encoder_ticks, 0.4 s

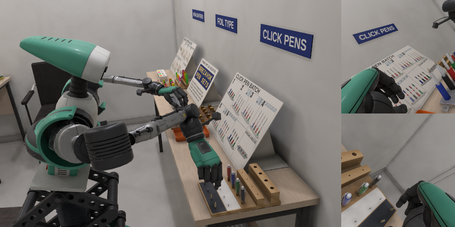R joints 145 59 -128 119 75 -100 123, 495 -318 889, -1 -1 -100, 32 -95 0, 24, tips 14 20 125, 15 74 126, 6 44 74, -10 41 66, -21 39 60. L joints 101 96 -93 130 152 -13 -64, 502 195 939, 44 -52 -74, -56 48 -67, 8, tips 15 -35 125, 21 -58 125, 4 -59 126, -12 -59 122, -28 -61 110. Torso joints 142. Base. Camera 301 -1034 1446, 11 91 -40, 98 -16 -8
3695,2720,591,3403,2902,911,3452,24,14,20,125,15,74,126,6,44,74,-10,41,66,-21,39,60,3201,3144,990,3528,3780,1904,1325,8,15,-35,125,21,-58,125,4,-59,126,-12,-59,122,-28,-61,110,142,0,0,2048

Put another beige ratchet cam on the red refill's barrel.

3679,2721,585,3407,2888,922,3465,17,14,27,125,15,67,126,6,43,74,-10,41,67,-21,39,59,3200,3143,990,3527,3779,1904,1326,8,15,-35,125,21,-58,126,4,-59,126,-12,-59,122,-28,-61,110,142,0,0,2048
